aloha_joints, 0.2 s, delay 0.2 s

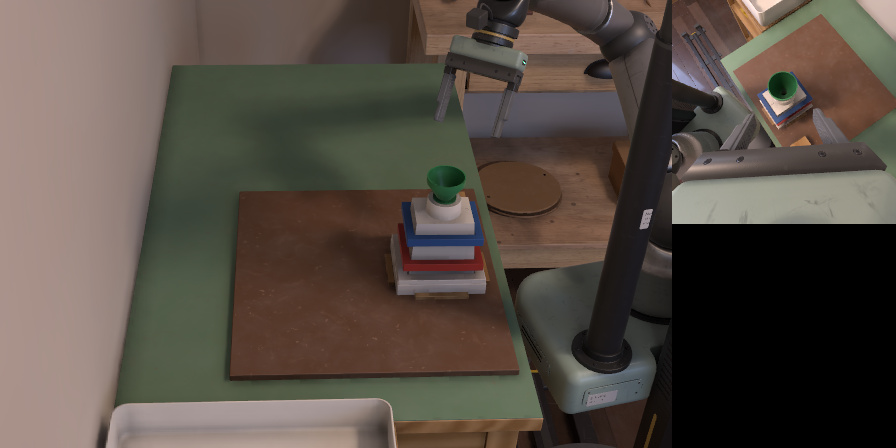R joints 18 79 133 121 -44 87 -19, 206 284 1074, -40 38 -83, 68 73 0, 82. Torso joints 424. Base. Camera -1019 840 1904, 76 -22 -61, -26 -96 2
[0.319, 1.386, 2.313, 2.105, -0.768, 1.520, -0.331, 0.75, 0.424, 0.000, 0.000, 0.000]

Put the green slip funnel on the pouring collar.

[0.303, 1.280, 2.309, 2.049, -0.756, 1.617, -0.336, 0.75, 0.424, 0.000, 0.000, 0.000]
